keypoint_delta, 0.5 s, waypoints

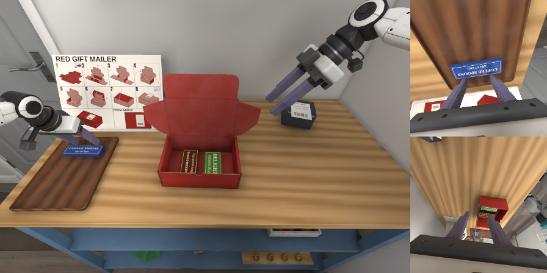R 200 302 451, -56 83 4, -5 1 -100, 55. L -451 491 481, 0 91 41, -100 0 1, 69. Base. Head 0 44. Camera 1373, 0 69 72, 100 0 0

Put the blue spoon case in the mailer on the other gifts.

R500501500500499500500499500 L503464493495511459493505491 B500500500
